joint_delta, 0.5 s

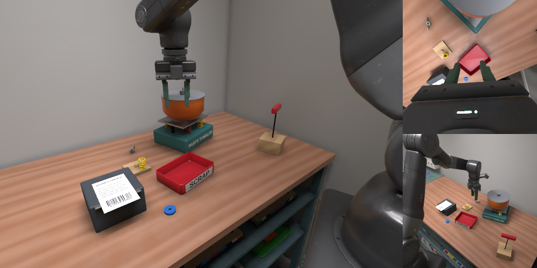R joints 7 41 75 0 65 38, 593 -133 217, 0 1 -100, -72 -70 0, 47. Torso joints 503. Base. Camera 183 348 402, 50 -76 -42, -83 -56 0

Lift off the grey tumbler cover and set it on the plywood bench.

R584592269498638418500 B500500500
